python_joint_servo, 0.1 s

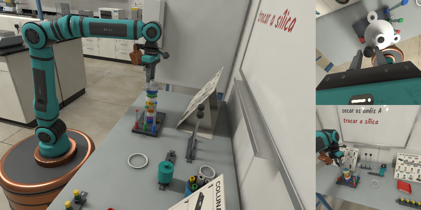R joints -4 2 86 0 91 -161, 680 43 247, 0 0 -100, -26 -96 0, 37. Camera 855 -831 588, -12 87 -49, 98 18 7
arm.servo_j([-0.070, 0.042, 1.500, -0.002, 1.596, -2.805])
arm.gripper.move(0.037)

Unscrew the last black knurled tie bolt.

arm.servo_j([-0.069, 0.042, 1.499, -0.003, 1.598, -2.422])
